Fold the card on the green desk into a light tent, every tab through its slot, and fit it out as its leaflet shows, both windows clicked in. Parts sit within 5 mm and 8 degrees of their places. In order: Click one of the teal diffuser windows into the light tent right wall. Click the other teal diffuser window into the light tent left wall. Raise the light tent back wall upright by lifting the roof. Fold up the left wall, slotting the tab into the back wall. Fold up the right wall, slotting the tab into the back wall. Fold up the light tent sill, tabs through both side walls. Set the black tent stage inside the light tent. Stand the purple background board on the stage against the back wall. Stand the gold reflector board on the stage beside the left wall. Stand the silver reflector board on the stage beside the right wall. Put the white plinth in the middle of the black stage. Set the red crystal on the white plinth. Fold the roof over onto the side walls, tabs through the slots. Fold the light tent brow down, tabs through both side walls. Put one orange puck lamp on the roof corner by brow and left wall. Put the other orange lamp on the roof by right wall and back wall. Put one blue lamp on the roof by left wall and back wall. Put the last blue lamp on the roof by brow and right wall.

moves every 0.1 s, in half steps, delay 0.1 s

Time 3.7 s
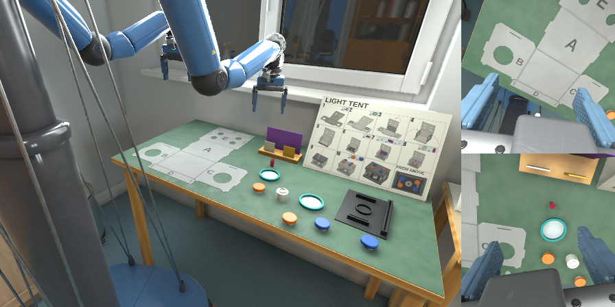C528 R536577476500600500598500481094e486534416 L447555508500600500598500481094e396521452

R499518501e500518500 L499518501e500518500
R496534501e500536500 L496534501e500536500
R497546500e499544499 L497546500e499544499
R501550501e499542499 L501550501e499542499
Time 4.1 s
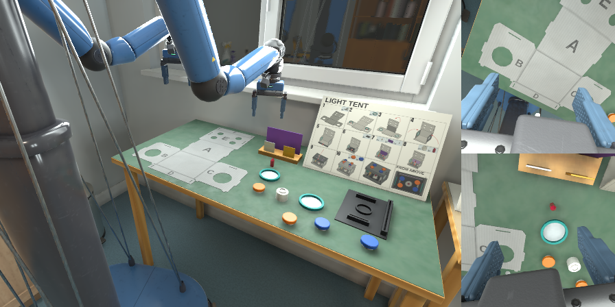C528 R536582476500600500598500481094e486538416 L447561508500600500598500481094e396525452

R501546499e500540500 L501548499e499542499
R501538499e500540500 L501538499e500540500
R499536499e500540500 L500536500e500540500
R500538500e500540500 L499540499e500540500
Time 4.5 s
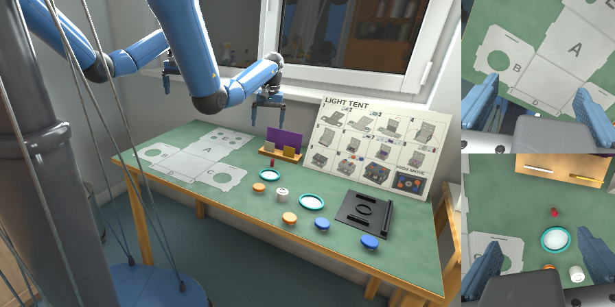C528 R536592476500600500598500481094e485547416 L447571508500600500598500481094e395534452

R500540500e500540500 L499540499e500540500
R500530500e501540501 L500530500e501538501
R500516500e501530501 L500514500e503528503
hold
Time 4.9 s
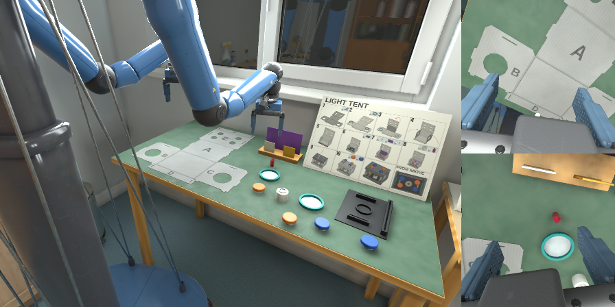C528 R536600476500600500598500481094e486555416 L447578508500600500598500481094e396543452

hold
L500500500
R499500499
hold
